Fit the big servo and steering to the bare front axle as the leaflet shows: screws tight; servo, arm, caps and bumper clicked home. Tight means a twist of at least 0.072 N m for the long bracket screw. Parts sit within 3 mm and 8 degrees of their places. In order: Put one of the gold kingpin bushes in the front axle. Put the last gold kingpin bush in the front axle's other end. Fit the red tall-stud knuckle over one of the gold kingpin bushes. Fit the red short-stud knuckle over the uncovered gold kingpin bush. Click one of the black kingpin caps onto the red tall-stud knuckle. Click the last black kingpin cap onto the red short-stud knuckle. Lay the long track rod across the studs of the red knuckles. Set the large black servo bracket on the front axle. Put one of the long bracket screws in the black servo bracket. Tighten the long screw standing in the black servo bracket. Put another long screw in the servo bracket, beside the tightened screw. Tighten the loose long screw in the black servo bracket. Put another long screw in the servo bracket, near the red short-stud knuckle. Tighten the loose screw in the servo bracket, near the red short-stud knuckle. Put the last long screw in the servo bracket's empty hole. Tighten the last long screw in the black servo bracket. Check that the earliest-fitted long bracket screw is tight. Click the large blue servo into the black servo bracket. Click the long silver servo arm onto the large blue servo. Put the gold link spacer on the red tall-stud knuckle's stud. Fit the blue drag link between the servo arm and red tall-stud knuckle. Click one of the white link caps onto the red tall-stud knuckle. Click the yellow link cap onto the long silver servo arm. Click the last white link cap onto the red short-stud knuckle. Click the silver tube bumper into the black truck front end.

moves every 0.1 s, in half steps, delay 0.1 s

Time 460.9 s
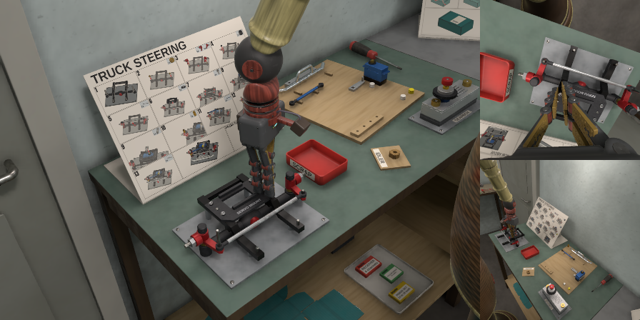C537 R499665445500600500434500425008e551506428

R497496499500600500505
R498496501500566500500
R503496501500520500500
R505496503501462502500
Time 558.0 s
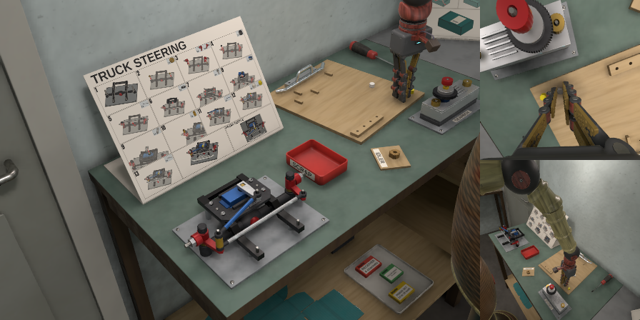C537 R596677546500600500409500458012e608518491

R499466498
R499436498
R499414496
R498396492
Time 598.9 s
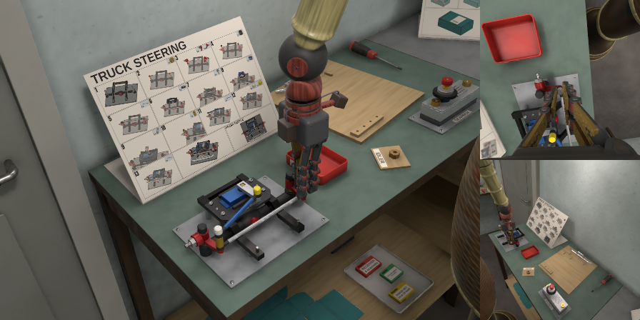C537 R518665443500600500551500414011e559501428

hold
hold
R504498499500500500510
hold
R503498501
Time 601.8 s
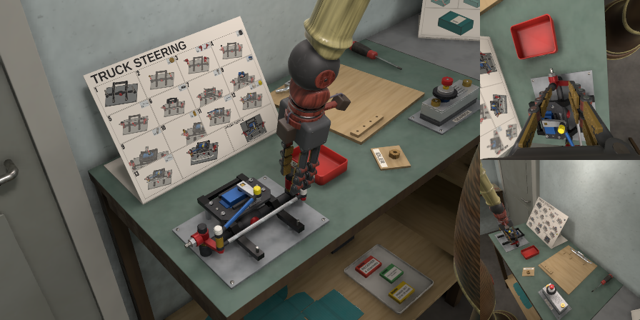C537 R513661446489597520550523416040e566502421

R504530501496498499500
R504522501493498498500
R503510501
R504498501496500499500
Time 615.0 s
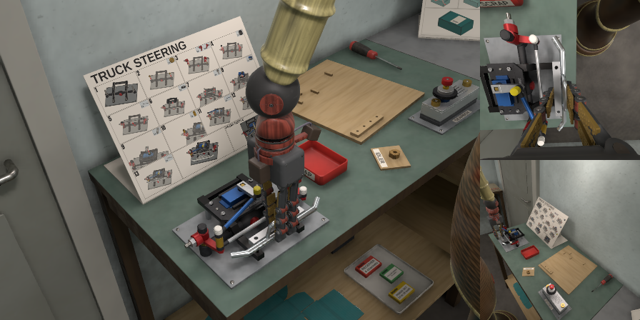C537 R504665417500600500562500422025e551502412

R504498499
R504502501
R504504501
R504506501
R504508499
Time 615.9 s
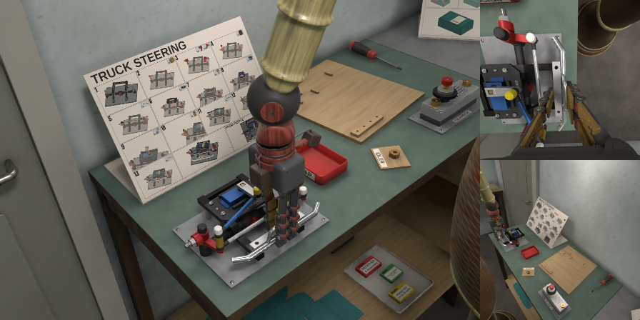C537 R504669417500600500562500422025e549504412

R503508501
R502508499
R504506499
R502496499
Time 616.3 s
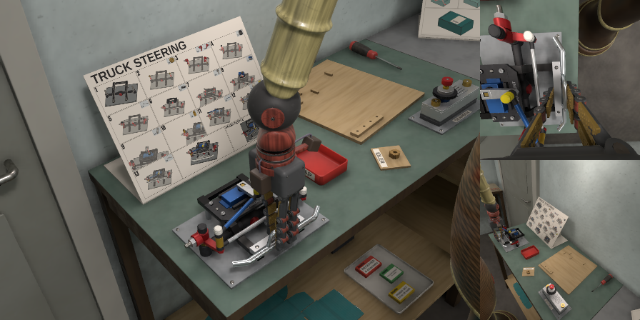C537 R504671417499600500562501422025e548506412

R503496501
hold
hold
hold
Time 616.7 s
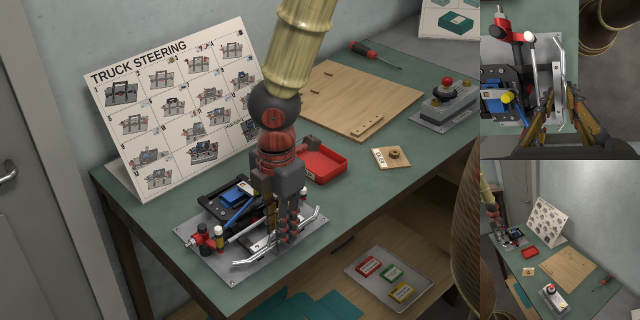C537 R504671417500600500562500422025e548506412

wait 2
R504502499
R504506499
R504510499
R504516501
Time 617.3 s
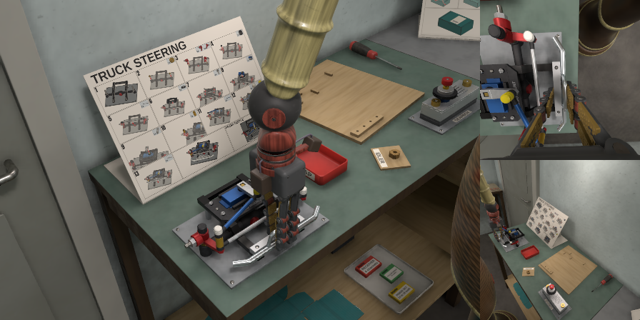C537 R504671417500600500562500422025e548507412

R504520499
R504522501
hold
R504524501
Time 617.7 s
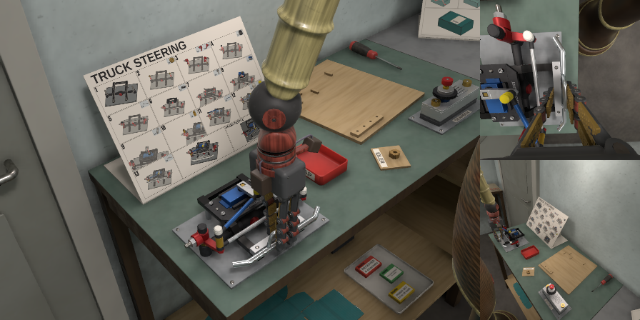C537 R504671417499600500562501422025e547507412

hold
hold
R504514501
R504504501
R504496501
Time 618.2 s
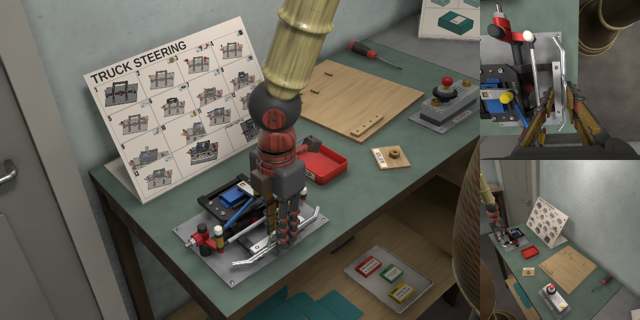C537 R504671417500600500562500422025e547507412

R504490501
R504488501
hold
hold
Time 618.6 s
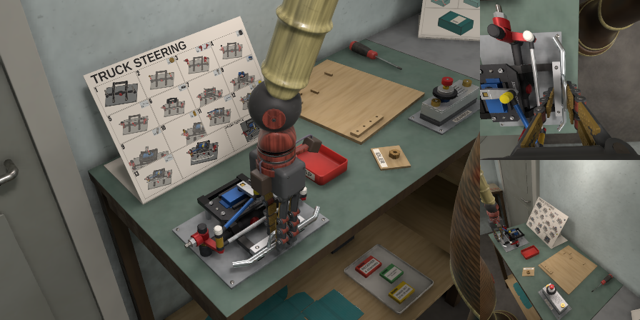C537 R504671417499600500562500422025e548506412

R503492501499500498510
R503494501499500498508
hold
hold
hold
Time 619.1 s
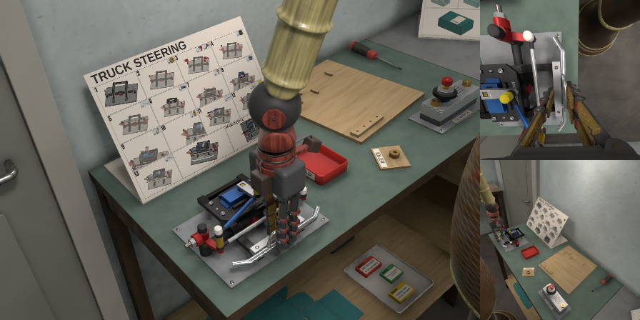C537 R504671417500600500562500422026e548506412

hold
hold
R503498497
hold
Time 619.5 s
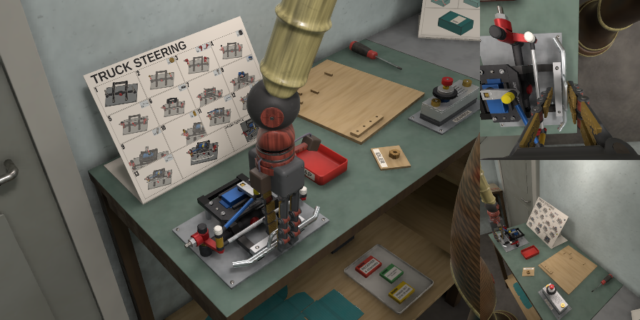C537 R504671417500600500562500422033e548506413

hold
hold
R502486499
R502470499
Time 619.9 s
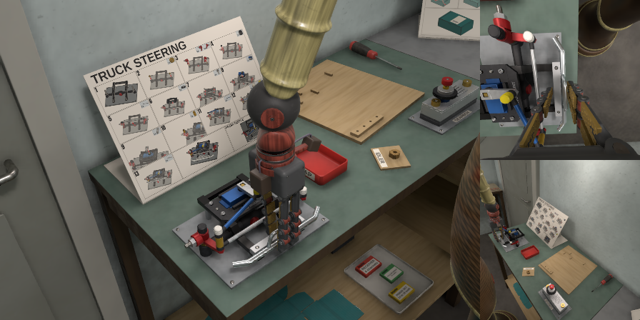C537 R504671417501600500562500422033e548506412

R502446499
R503428501500500500537
R499414504
R497408509500500500500
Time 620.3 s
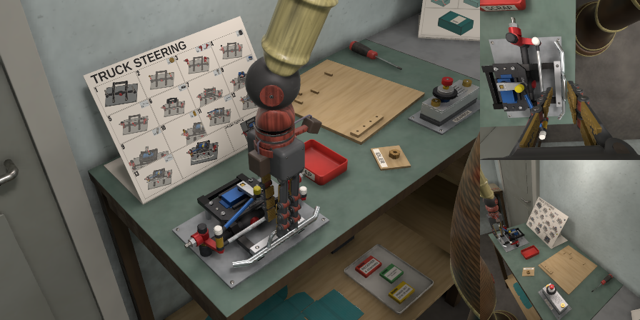C537 R504659417500600500562500422033e553499412

R493408513
R492414513
R493428511
R495442510
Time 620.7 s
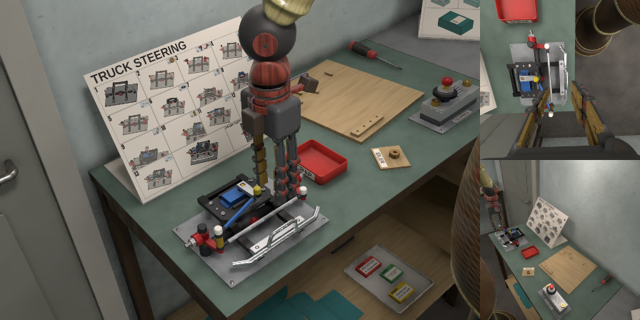C537 R502639420500600500562500422057e565486412

R498460507
R499472504
R501482502
R501486502
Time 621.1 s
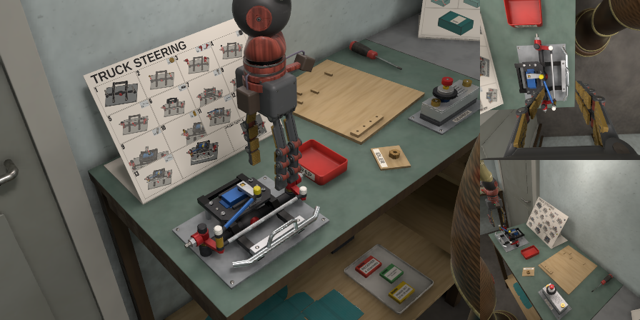C537 R501633421500600500562500422070e568484412

hold
R502494499
hold
hold
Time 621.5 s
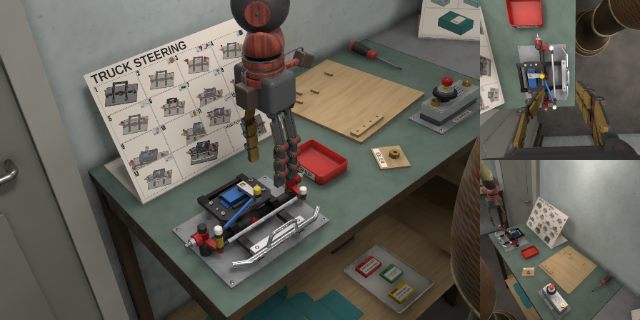C537 R501632421500600500562500422070e568483412

hold
hold
hold
hold
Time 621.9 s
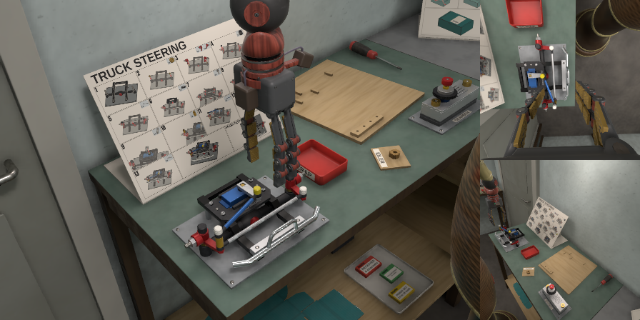C537 R501632421500600500562500422070e568483412

hold
hold
hold
hold
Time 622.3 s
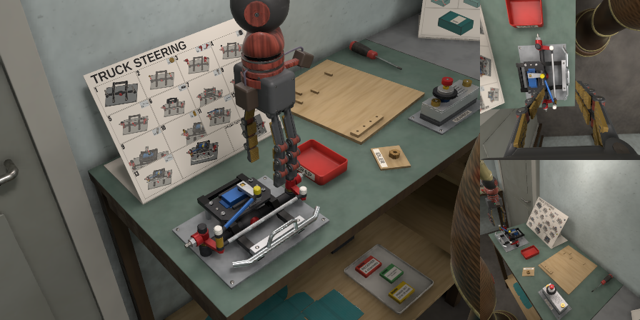C537 R501632421500600500562500422070e568483412

done
